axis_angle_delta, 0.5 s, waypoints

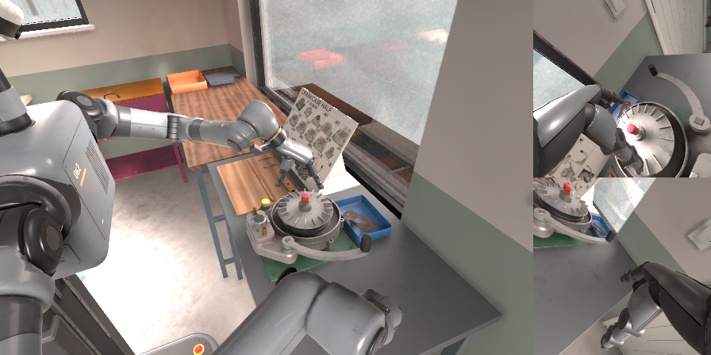R 526 -377 161, 0 -2 -100, 91 41 -1, 70, tips 17 -13 122, 29 104 124, 6 44 75, -13 41 66. L 593 22 212, 1 0 -100, -90 44 -1, 71, tips 17 13 122, 29 -105 124, 6 -44 75, -13 -41 67. Base. Camera 312 -575 702, 24 78 -58, 93 -35 -8

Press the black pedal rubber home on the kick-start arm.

right position: 0.0 0.0 0.0; rotation: 0.39 0.51 0.76 0.7; gripper: 7.0; thumb: 0.0 0.0 0.0; index: 0.0 0.1 -0.1; middle: 0.0 0.0 0.0; ring: 0.0 0.0 -0.1
left position: -4.3 9.8 1.9; rotation: 0.09 0.08 0.99 5.3; gripper: 7.0; thumb: 0.0 0.0 0.0; index: 0.0 0.0 0.0; middle: 0.0 0.0 -0.1; ring: 0.0 0.1 0.1
base: 0.0 0.0 -0.1
